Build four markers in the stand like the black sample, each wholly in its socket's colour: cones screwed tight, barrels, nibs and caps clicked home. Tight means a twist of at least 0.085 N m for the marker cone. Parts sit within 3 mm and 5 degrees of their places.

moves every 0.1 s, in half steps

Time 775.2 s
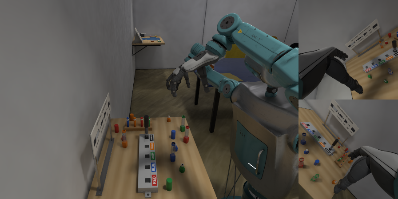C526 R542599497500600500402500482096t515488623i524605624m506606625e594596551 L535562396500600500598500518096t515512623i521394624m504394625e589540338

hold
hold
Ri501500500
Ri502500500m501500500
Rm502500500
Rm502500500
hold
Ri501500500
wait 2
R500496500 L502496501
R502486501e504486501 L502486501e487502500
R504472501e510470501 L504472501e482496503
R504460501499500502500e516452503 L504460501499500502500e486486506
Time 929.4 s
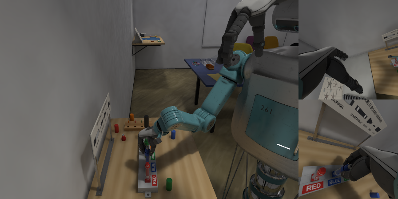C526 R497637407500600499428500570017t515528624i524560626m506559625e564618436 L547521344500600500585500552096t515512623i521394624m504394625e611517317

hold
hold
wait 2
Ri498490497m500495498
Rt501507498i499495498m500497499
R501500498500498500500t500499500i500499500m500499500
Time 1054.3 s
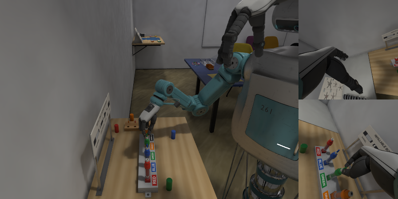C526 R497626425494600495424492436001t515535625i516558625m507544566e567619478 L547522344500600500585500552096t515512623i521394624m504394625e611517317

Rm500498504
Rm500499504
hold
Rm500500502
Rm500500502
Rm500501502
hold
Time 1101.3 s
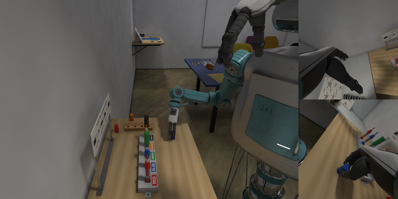C526 R534656469500600500466500406020t515529625i524564626m506563626e608618497 L547521344500600500585500552096t515512623i521394624m504394625e611517317

Rt500502499i499499499m500499499
Rt501507498i499497499m500498499
R500498500t501509498
R499484497i500496499m500498499
R494468492t500508498i499495499m500496498
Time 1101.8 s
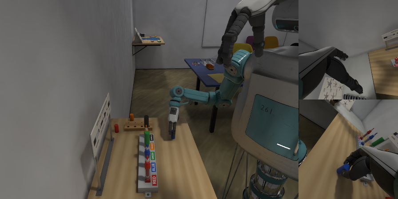C526 R533654468500600500466500406018t515530624i524564625m506563626e608618497 L547521344500600500585500552096t515512623i521394624m504394625e611517317

R484452476
R475442459e453504496
R466436441t501509498
R461436431
R457438428
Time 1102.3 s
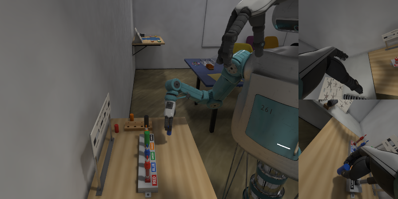C526 R527639457500600500466500406018t515530624i524563626m506562625e595619497 L547521344500600500585500552096t515512623i521394624m504394625e611517317

R457442428i499495498
R456444426
R455446423t501510497e411490464
R455448423e411488456
R455450421e414482452
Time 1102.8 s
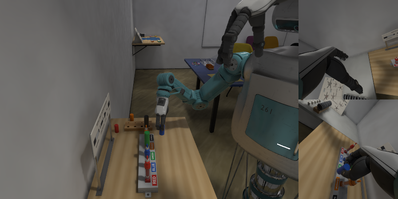C526 R514623435500600501466501406018t515530624i524563625m506562625e571616489 L547522344500600500585500552096t515512623i521394624m504394625e611517317

R454452421i499494498m500496498e418474454
R454452421t501511497m500495498e420462462
R454456421e425460458
R454464421
R457474424
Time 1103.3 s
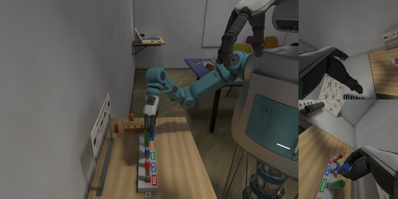C526 R501612414500600501466501406018t515530624i524563625m506562625e550607477 L547521344500600500585500552096t515512623i521394624m504394625e611517317

R463488436
R477504459
R489516482
R497516495
hold
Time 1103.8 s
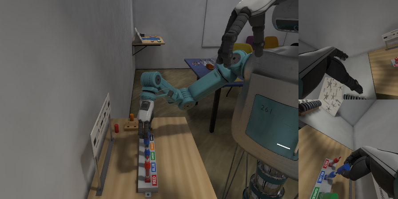C526 R497614406500600500466500406018t515530624i524563625m506562625e546605469 L547521344500600500585500552096t515512623i521394624m504394625e611517317

hold
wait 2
R499502502
R501504503499500497500
R501504504
R501506504499500497500
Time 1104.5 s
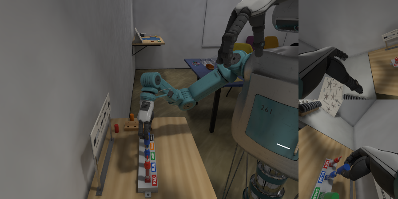C526 R497615406501600499466500406018t515530624i524563625m506562625e547606469 L547522344500600500585500552096t515512623i521394624m504394625e611517317

R501514503
R500524500
R500530500
R500532500
R500532500
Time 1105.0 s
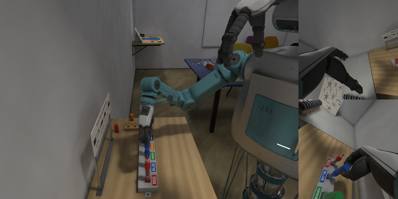C526 R497621407502600499466500406018t515530624i524563625m506562625e549608471 L547522344500600500585500552096t515512623i521394624m504394625e611517317

R500530500
R500522500
R500514500
R500506500
R500502500
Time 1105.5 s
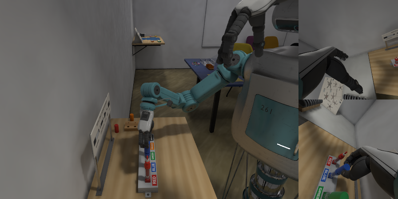C526 R497626407502600499466500406018t515530624i524563625m506562625e551609471 L547521344500600500585500552096t515512623i521394624m504394625e611517317

hold
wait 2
R500500500t500506498i500497499m500498499
R500502500t500501500i500499500m500499500
Rt500499500i500501500m500501500
R500498500t500498500i500502500m500502500
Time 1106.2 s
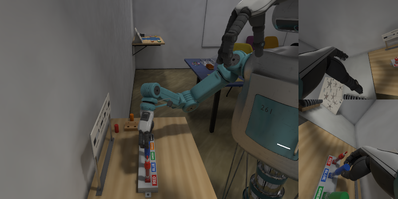C526 R497626407501600499466500406020t515529624i524564625m506563625e551610471 L547521344500600500585500552096t515512623i521394624m504394625e611517317

R501488498502500501500t500498500i500503500m500503500
R499478496501500503500t500497500i500503500m500503500
R498474493501500503500t500495500i500505500m500506500
R497478489
R493486481
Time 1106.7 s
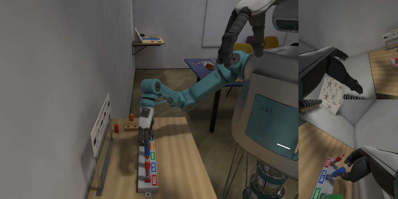C526 R497621405500600500466500406031t515524624i524570625m507570625e549608470 L547521344500600500585500552096t515512623i521394624m504394625e611517317

R491494476
R492500479
R495504484
R498510493
R500518500
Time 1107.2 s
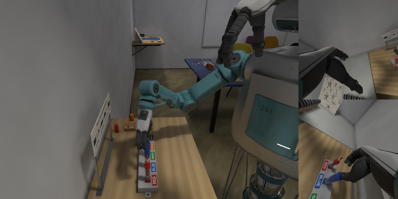C526 R495621401500600500466500406032t515523624i524570625m507570625e547607466 L548521344500600500585500552096t515512623i521394624m504394625e611517317

R501524503
R501530504
R501536504t500498501
R501538504
hold
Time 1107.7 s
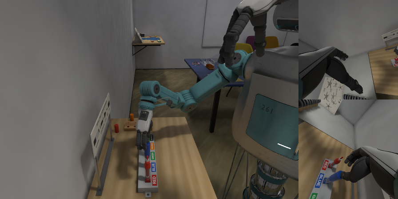C526 R496622401500600500466500406029t516526623i524570625m507570625e547607466 L548521344500600500585500552096t515512623i521394624m504394625e611517317

R501536503t499495502
R500526500t499494502
R500516500t499493502
R498506499t499493502
R498496499
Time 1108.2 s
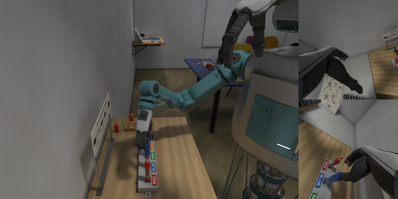C526 R495621401501600501466501406034t515521625i524570625m507570625e547607466 L547522344500600500585500552096t515512623i521394624m504394625e611517317

R500492500
R500492500
Rt501502499
R500498500t501504499
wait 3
R500502500t500498500i500503500m500503500
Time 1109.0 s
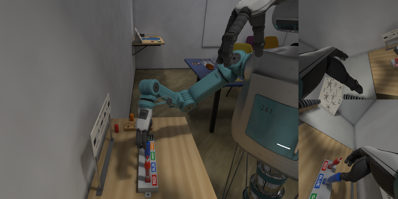C526 R495620401500600500466500406033t515523624i524570625m507570625e546606466 L547521344500600500585500552096t515512623i521394624m504394625e611517317

hold
hold
R500496500
R498484506500502500500
R498474514500504500500
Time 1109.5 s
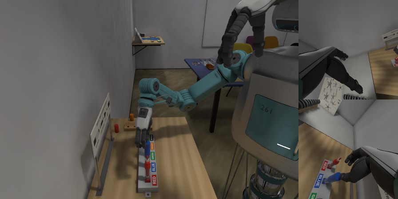C526 R495618402500600500465500406038t515521624i524573625m507573625e546606466 L547521344500600500585500552096t515512623i521394624m504394625e611517317

R493476537500510500500e501498517
R487484563500514500500e508500534
R481494586500518500500e516500551
R479502600500520500500e521500561
R478508604500520500500e525502562
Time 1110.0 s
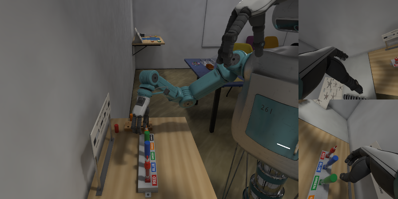C526 R491616422500600500452500412038t515521624i524573625m507573625e549606476 L547521344500600500585500552096t515512623i521394624m504394625e611517317

R478512604500520500500e526500558
R476516604502522501500e528500553
R476516604502522501500
R479518602501520498500
R479520602501520498500
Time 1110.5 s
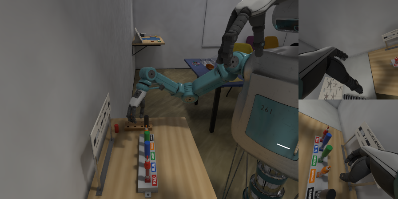C526 R485620449501600499436500423038t515521624i524573625m507573625e556605490 L547521344500600500585500552096t515512623i521394624m504394625e611517317

R479522602502522501500
R479524600502522501500
R479526600502520501500
R479528600500520500500
R477528600500522500500
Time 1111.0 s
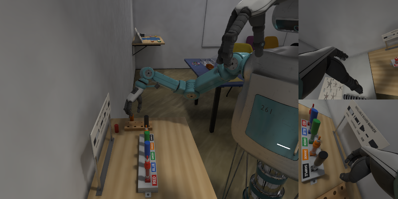C526 R479627476500600499423500437038t515521624i524573625m507573625e562604498 L547521344500600500585500552096t515512623i521394624m504394625e611517317

R477528600502522501500
R479532600502520501500
R480536598502520501500
R479540596502522501500
R479542594502522501500
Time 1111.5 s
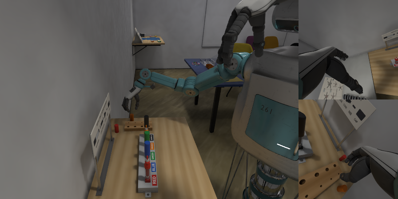C526 R474636502500600500412500453038t515521624i524573625m507573625e562601502 L547521344500600500585500552096t515512623i521394624m504394625e611517317

R481548586502520501500
R483552576502518501500
R488550553502516501500
R493542529502512501500
R496526511
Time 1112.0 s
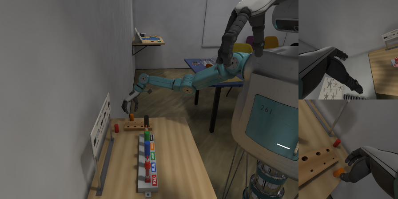C526 R471648517500600500406500465038t515521624i524573625m507573625e558597502 L547522344500600500585500552096t515512623i521394624m504394625e611517317

hold
hold
hold
hold
R501516498t500506500i500496500m500495500
R501532498
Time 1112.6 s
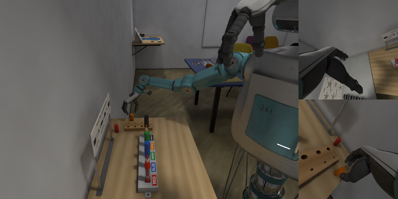C526 R471651517500600500406500465034t515523624i524572625m507571625e557598501 L547521344500600500585500552096t515512623i521394624m504394625e611517317

R501536498i500496500
R500530500t500505500i500496500m500495500
R500518500t500504500i500496500m500495500
Rt500504500i500496500m500495500
Rt500504500i500496500m500495500
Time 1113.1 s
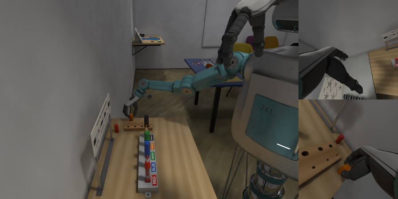C526 R470656517500600500406500465021t515529625i524566625m507565625e556598499 L547521344500600500585500552096t515512623i521394624m504394625e611517317

Rt500499500i500496500m500501500
Ri500496501m500501500
Ri500496500
R500498500t500504499i500500499m500498499
R501484496t501509498i499499499m500496499
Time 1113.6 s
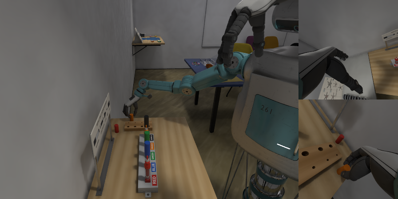C526 R470656517500600500406500465021t515527625i524562626m507565625e556598499 L547522344500600500585500552096t515512623i521394624m504394625e611517317

R503466490i499500499
R508448473500498500500i499498499
R516436455498496499500i499496499m500496499e531522508
R522430438498494499500t500508498e530524503
R525430428500494500500t500509498i500495499m499495498
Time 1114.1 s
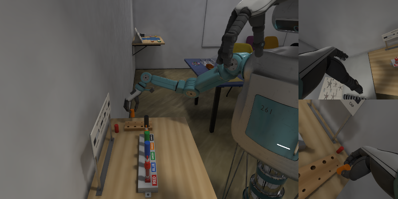C526 R474640506500600500407500462018t515530624i523563625m507564625e563602501 L547522344500600500585500552096t515512623i521394624m504394625e611517317

R526430424500494500500t501510498m499495498
R527432420498494499500t501511497i499495498m499494497
R526434418498494499500m500494498
R526438418
R528440417498494499500
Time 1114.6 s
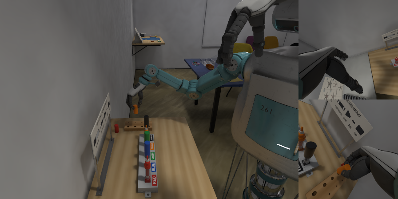C526 R481623485500600501409500459018t515531624i523563625m506564625e566605501 L547522344500600500585500552096t515512623i521394624m504394625e611517317

R529442415498494499500
R527446412498494499500
R528450410498494499500
R530454409501494498500
R530458409501494498500
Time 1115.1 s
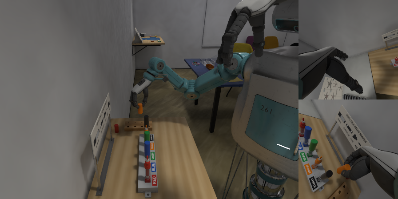C526 R489609461500600501411501454018t515531624i523563625m506564625e562604498 L547521344500600500585500552096t515512623i521394624m504394625e611517317

R530470409498494499500e472500468
R530486411498494499500
R525512428
R515532450498496499500
R508538473
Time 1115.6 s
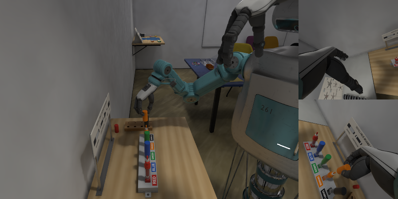C526 R495610443500600500413500450018t515531624i523563625m506564625e558606491 L547522344500600500585500552096t515512623i521394624m504394625e611517317

R503534490
R501520498
hold
hold
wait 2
R502502501504500501500
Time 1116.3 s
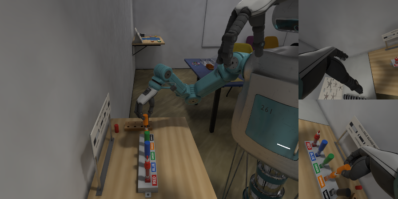C526 R496614442500600500413500450018t515531624i523563625m506564625e560608491 L547521344500600500585500552096t515512623i521394624m504394625e611517317

R502504501507500504500
R504506501509500505500
R504508501508498502500
R502514501
R500522500502500501500
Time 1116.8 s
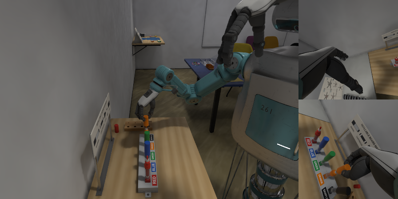C526 R496617442498600506414501449018t515531624i523563625m506564625e561608492 L547521344500600500585500552096t515512623i521394624m504394625e611517317

R502530501
R502534501
R504532501499500502500
R504528501
R504522501499500502500
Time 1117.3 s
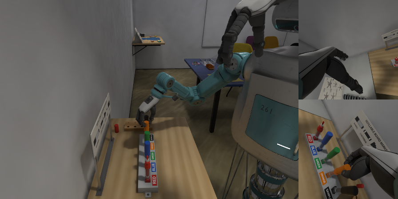C526 R497624443497600506414500450018t515531624i523563625m506564625e566611493 L547521344500600500585500552096t515512623i521394624m504394625e611517317

R502516501
hold
Rt500510497i500495499m500494497
hold
hold
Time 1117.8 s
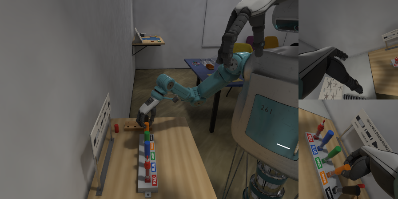C526 R497626443496600506414500450018t515531624i524563625m506563625e568612493 L547522344500600500585500552096t515512623i521394624m504394625e611517317

R500500500
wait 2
R500502500t500505499i499498500m500497499
Rt501500500i500501500m500499500
Rt500499500m500501500
R500498500t500498500i500502500m500502500
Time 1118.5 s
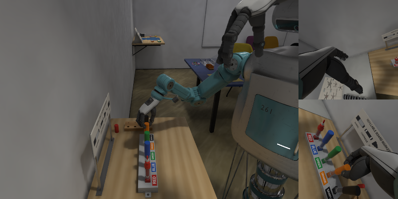C526 R497626442496600506414500450020t515529624i524564625m506564625e568612493 L547521344500600500585500552096t515512623i521394624m504394625e611517317

R497488501495500496500t500498500i500502500m500502500
R494478500489500495500t500497500i500503500m500503500
R490474499491500495500t500495500i500505500m500505500
R489478496i500505500
R482486490
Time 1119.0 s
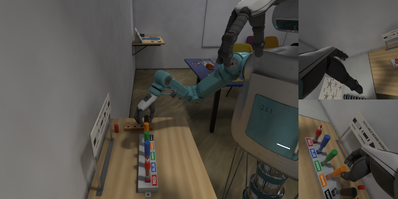C526 R495621442500600500414500450030t515524624i524569625m506569625e564611492 L547521344500600500585500552096t515512623i521394624m504394625e611517317

R477494487
R478498489
R486504491
R495512496
R500518500
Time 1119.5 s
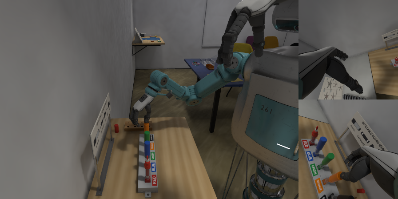C526 R491621440499600500414500450032t515523624i524570625m506570625e561610490 L547521344500600500585500552096t515512623i521394624m504394625e611517317

R502524501
R502532501t500499500
R502536501
R504538501
R502538501
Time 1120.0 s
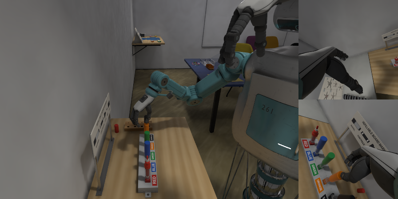C526 R492622440499600501414500450032t515524623i524570625m506570625e561610490 L548521344500600500585500552096t515512623i521394624m504394625e611517317

hold
R500528500t500497502
R498516499
R499506497
R499496497
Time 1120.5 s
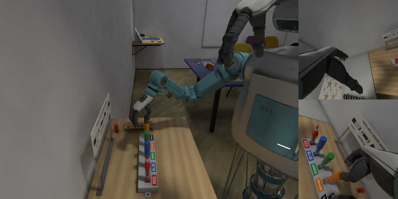C526 R491621440501600501414501450033t515522624i524570625m506570625e560609489 L547522344500600500585500552096t515512623i521394624m504394625e611517317

R501494498t500499501
R500492500
Rt500501499
R500498500
Rt500501499
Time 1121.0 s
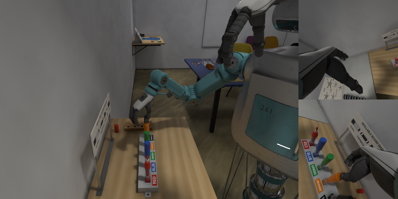C526 R491620439500600500414500450033t515522624i524570625m506570625e560609490 L547521344500600500585500552096t515512623i521394624m504394625e611517317

hold
hold
R500502500t500498500i500503500m500503500
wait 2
R500496500
R498484506500504500500
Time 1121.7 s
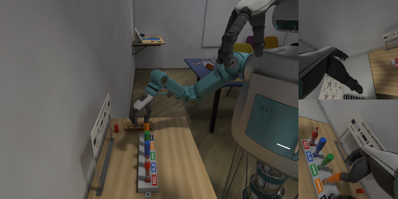C526 R491620439500600500414500450038t515521624i524573625m507573625e560609490 L547521344500600500585500552096t515512623i521394624m504394625e611517317

R494474513500510500500
R484482533500518500500
R471496554500524500500
R462514570498532499500
R457524577500536500500
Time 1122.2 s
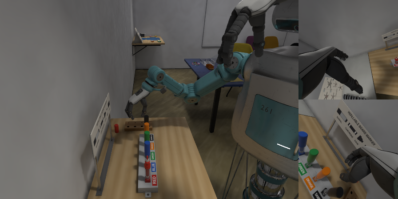C526 R485618450500600500406500466038t515521624i524573625m507573625e560607492 L547521344500600500585500552096t515512623i521394624m504394625e611517317

R457532579500538500500
R455536576500538500500
R454540574500538500500
R453542571502538501500
R449544568502538501500
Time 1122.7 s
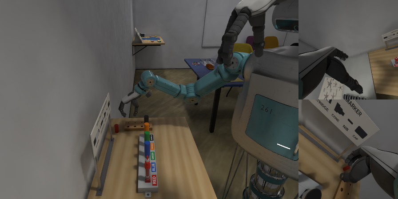C526 R472628472501600500400501504038t515521624i524573625m506573625e560608492 L547521344500600500585500552096t515512623i521394624m504394625e611517317

R448548566502538501500
R446550561501538503500
R444554554501538503500
R439556542499538502500
R437556528500536500500
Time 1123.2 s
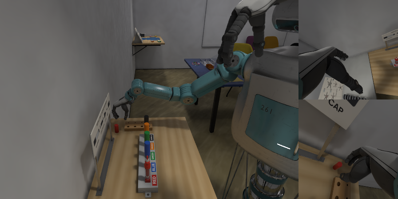C526 R457642486500600499407501538038t515521624i524573625m506573625e553605485 L547521344500600500585500552096t515512623i521394624m504394625e611517317

R445546508502530501500
R461534492501522503500
R478516489501512503500
hold
hold
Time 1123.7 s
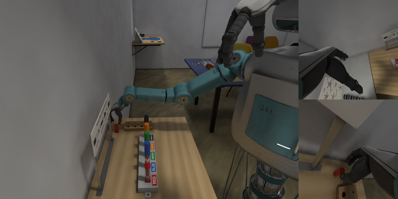C526 R450648486500600500413500550038t515521624i524573625m506573625e545601476 L547521344500600500585500552096t515512623i521394624m504394625e611517317

hold
hold
R500518500t500505500i500496500m500496500
R500534500
R500538500t500505500i500496500m500496500
R500528500t500504500i500496500m500496500
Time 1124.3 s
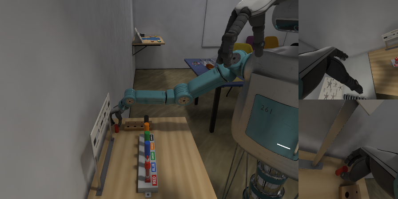C526 R450654486500600500413500550030t515525624i524570625m506570625e545601475 L547522344500600500585500552096t515512623i521394624m504394625e611517317

R500516500t500504500i500496500m500496500
Ri500496500m500496500
Rt500504500i500496500m500496500
Rt500504500i500496500m500496500
Rt500501500i500496500m500495500
